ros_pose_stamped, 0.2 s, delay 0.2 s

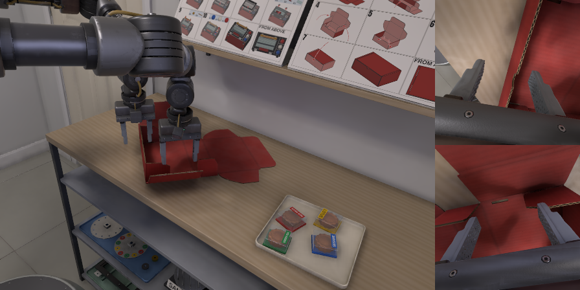R 570 -80 876, 0 0 -100, -98 20 0, 80. L 487 59 882, 2 0 -100, 98 -20 2, 62. Base. Camera 269 -829 1417, 42 74 -52, 89 -46 7
right_pose: {position: {x: 0.5700, y: -0.0804, z: 0.8758}, orientation: {x: -0.632, y: 0.775, z: 0.001, w: 0.002}}
right_gripper: {position: 0.0796}
left_pose: {position: {x: 0.4870, y: 0.0595, z: 0.8818}, orientation: {x: 0.775, y: 0.631, z: 0.008, w: 0.007}}
left_gripper: {position: 0.0618}
base: {forward: 0.0000, left: 0.0000, turn_left: 0.000}

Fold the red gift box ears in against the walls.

right_pose: {position: {x: 0.5694, y: -0.0805, z: 0.8711}, orientation: {x: -0.632, y: 0.775, z: -0.002, w: 0.004}}
right_gripper: {position: 0.0799}
left_pose: {position: {x: 0.4985, y: 0.0568, z: 0.8195}, orientation: {x: 0.775, y: 0.631, z: 0.008, w: 0.007}}
left_gripper: {position: 0.0298}
